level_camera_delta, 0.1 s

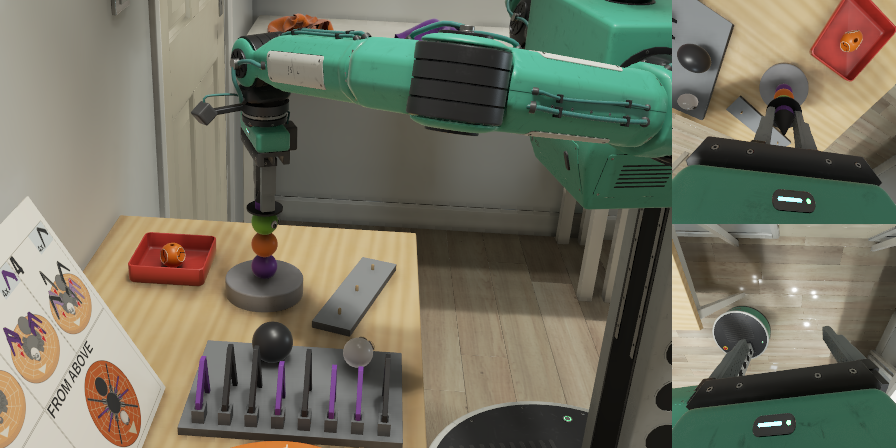R 37 339 1824, 0 100 0, -14 0 99, 110. L -85 531 1183, 0 100 0, -30 0 95, 27. Base. Camera 1493, 2 43 90, 100 -4 0

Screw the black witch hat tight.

R500500500500500500500 L500503500500554500492
